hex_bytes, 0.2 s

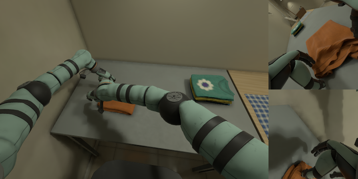R -217 556 363, -2 98 19, -93 -9 36, 50, tips 13 8 105, 18 71 106, 3 71 105. L -176 556 490, -6 100 0, -100 -6 1, 51, tips 13 -8 104, 18 -71 105, 3 -71 105. Base. Head 8 46. Camera 596, -1 78 62, 100 1 0

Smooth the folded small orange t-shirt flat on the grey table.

7F880B78882D8038146028008008008008008008008008008018157858168087C45E4800800800800800800800800800800800800800800
